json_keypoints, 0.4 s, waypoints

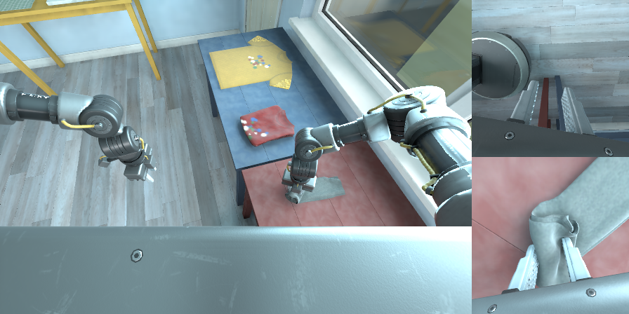R 373 -241 800, -5 -14 -99, -35 -93 14, 33. L 389 302 922, 0 0 -100, 100 0 0, 34. Base. Head 0 61. Camera 114 1 1551, 48 0 -88, 0 -100 0
{"right": {"points": [378.2, -224.5, 918.4, 382.0, -216.2, 795.8, 363.4, -265.4, 803.4]}, "left": {"points": [388.5, 301.8, 1042.2, 415.7, 302.0, 922.3, 362.1, 302.2, 922.1]}, "base": [0.0, 0.0, 0.000], "head": [0.001, 1.071]}

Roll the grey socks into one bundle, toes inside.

{"right": {"points": [378.2, -227.2, 913.1, 378.7, -225.0, 791.9, 366.4, -257.1, 796.2]}, "left": {"points": [389.8, 301.3, 1042.4, 416.8, 301.5, 922.4, 363.2, 301.7, 922.3]}, "base": [0.1, 0.0, 0.000], "head": [-0.001, 1.071]}
